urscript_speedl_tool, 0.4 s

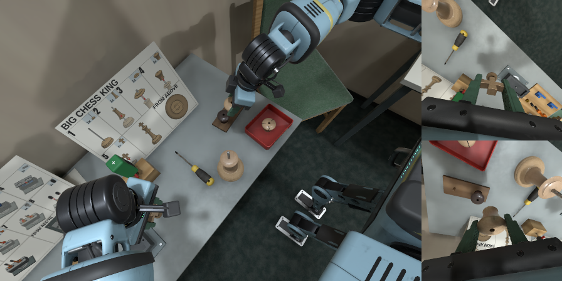R -3 548 337, -35 94 3, -8 1 -100, 49. L -195 484 20, -1 100 -1, -24 -1 -97, 39. Base. Camera 762, -12 92 37, 99 12 0

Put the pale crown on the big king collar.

speedl(in_tool([-0.038, 0.210, -0.066, -0.12, 0.01, -0.30]), a=5) # right
rq_move(171) # right
speedl(in_tool([0.000, 0.000, 0.000, 0.00, 0.00, 0.00]), a=5) # left
rq_move(200) # left
set_base([0.000, 0.000, 0.000])
